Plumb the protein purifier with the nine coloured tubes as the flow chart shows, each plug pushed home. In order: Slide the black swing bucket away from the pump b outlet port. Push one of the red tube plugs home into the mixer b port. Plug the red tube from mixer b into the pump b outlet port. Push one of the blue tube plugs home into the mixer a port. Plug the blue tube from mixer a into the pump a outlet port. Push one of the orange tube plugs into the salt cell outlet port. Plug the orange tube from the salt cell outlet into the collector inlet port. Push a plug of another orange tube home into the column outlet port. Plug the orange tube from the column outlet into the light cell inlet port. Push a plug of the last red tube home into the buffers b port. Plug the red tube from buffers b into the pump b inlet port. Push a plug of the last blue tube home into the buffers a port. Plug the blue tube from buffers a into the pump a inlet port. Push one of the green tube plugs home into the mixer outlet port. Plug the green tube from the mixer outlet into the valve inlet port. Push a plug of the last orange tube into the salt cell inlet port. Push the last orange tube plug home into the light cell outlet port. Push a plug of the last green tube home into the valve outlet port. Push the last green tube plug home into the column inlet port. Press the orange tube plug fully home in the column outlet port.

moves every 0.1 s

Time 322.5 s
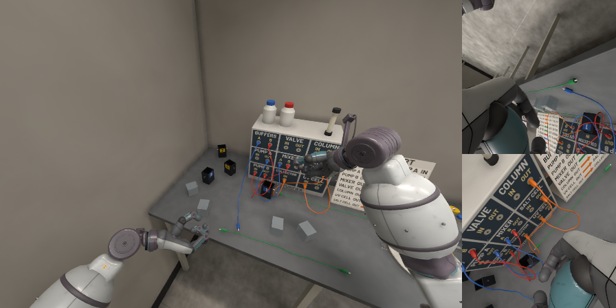C535 R561599369423548542562573531007t524539633i526577635m509554593e625631267 L475645344568489573440435547007t524461634i527422635m508446593e375641215

R536499475506484491500 L508502507482499496500
R536498477506484491500 L508501507482499496500e503501521
R535499479507485491500 L509502506481499497500e504501521
R535500480507485491500 L509502507481499497500
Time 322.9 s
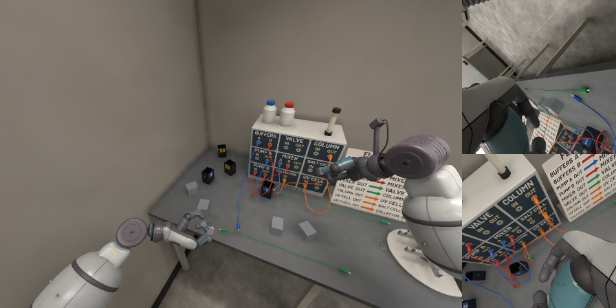C535 R576599358422555529561560551007t524539633i526577635m509554593e638626250 L479647347566506575436454561007t524461634i527422635m508446593e375642223

R535500480507485491500 L509501507482499498500
R534501482507485491500 L509502507482499498500
R531501484506486491500 L509502508481499498500
R527500485505487492500 L509502507481499499500
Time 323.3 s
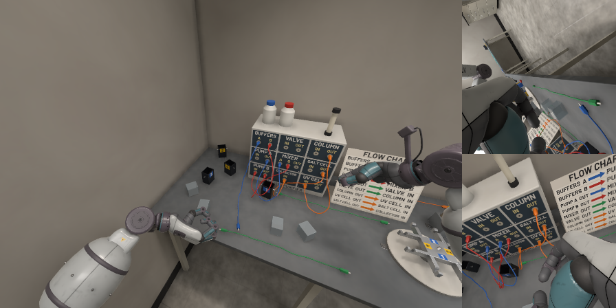C535 R590599350425563518555546569007t524539633i526577635m509554593e645623235 L482648350565524572433474570007t524461634i527422635m508446593e377641233

R521500488505490494500 L509501508481498500500
R516501491504493496500 L508502508481498500500
R509501495502496498500 L508502508482498500500
R503500499 L509503508482498501500
